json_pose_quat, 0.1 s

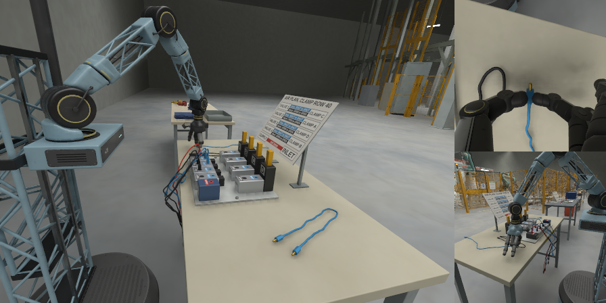R 555 461 892, 0 5 -100, -16 99 5, 6, tips 0 -16 157, 30 117 163, 0 13 159, -30 115 165. Base. Camera 417 -839 1309, 24 92 -32, 97 -23 5
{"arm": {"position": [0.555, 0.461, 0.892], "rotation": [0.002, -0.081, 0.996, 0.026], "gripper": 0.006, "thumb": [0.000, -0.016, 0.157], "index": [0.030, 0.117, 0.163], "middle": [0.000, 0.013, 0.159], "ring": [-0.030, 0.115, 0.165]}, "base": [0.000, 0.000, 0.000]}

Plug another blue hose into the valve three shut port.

{"arm": {"position": [0.568, 0.461, 0.934], "rotation": [0.018, -0.077, 0.997, 0.019], "gripper": 0.000, "thumb": [0.000, -0.012, 0.155], "index": [0.030, 0.115, 0.165], "middle": [0.000, 0.006, 0.156], "ring": [-0.030, 0.119, 0.162]}}
